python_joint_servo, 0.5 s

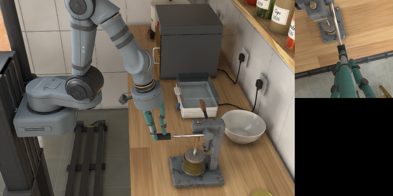R joints 19 0 -1 147 5 26 -65, 452 -115 261, 22 0 -98, 48 -87 11, 30. Torso joints 938. Camera 348 -988 1020, 6 82 -57, 100 -7 0
arm.servo_j([0.333, 0.008, -0.010, 2.562, 0.080, 0.451, -1.141])
arm.gripper.move(0.030)
torso.move(0.938)

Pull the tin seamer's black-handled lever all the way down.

arm.servo_j([0.307, 0.031, -0.033, 2.547, 0.009, 0.503, -1.099])
arm.gripper.move(0.055)
